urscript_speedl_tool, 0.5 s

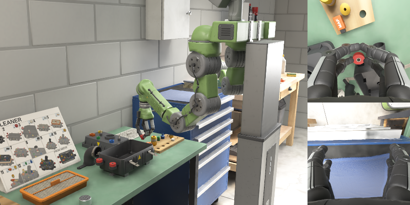R 354 420 2292, 0 100 0, -56 0 -83, 126, tips 18 -74 147, 18 74 147, -18 74 147, -18 -74 147. L -42 591 1786, 1 100 1, 58 0 -81, 0, tips 18 8 141, 18 -3 139, -18 -18 145, -18 19 145. Base. Camera 1480, 0 23 97, 100 -1 0

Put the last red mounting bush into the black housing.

speedl(in_tool([0.000, 0.000, 0.000, 0.00, 0.00, 0.00]), a=5) # right
rq_move(0) # right
set_thumb([0.000, 0.000, 0.000]) # right
set_index([0.000, 0.000, 0.000]) # right
set_middle([0.000, 0.000, 0.000]) # right
set_ring([0.000, 0.000, 0.000]) # right
speedl(in_tool([-0.041, 0.002, -0.001, 0.00, 0.00, -0.12]), a=5) # left
rq_move(236) # left
set_thumb([0.000, 0.022, 0.010]) # left
set_index([0.000, -0.031, 0.015]) # left
set_middle([0.000, -0.033, 0.019]) # left
set_ring([0.000, 0.032, 0.019]) # left
set_base([0.000, 0.000, 0.000])
